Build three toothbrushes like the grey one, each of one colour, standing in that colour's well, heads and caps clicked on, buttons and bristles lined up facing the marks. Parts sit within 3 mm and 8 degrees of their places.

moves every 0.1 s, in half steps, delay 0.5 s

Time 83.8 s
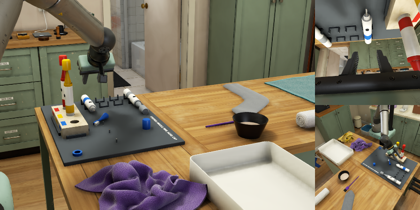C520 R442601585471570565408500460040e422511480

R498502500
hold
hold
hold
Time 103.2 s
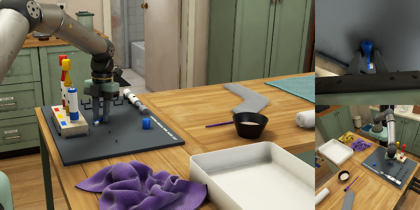C520 R452627563494599488589500455027e416531498

hold
hold
R500492498496502500500
R500484496494508502500
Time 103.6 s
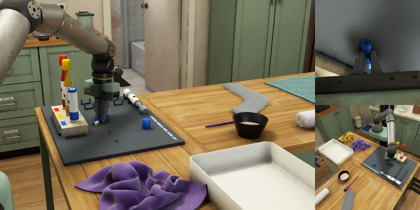C520 R452627563493599488589500455011e416531498

R500476496490516505500
R500470492483524509500
R501470488481528513500
R501468486481530515500
R501468484483530515500
R501468484485530517500
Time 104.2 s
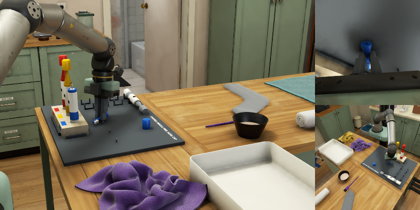C520 R452625563493599486588500453011e417532498

R501468484485530517500
R501468484485530519500
R499468482487530519500e526508498
R499468482487528519500
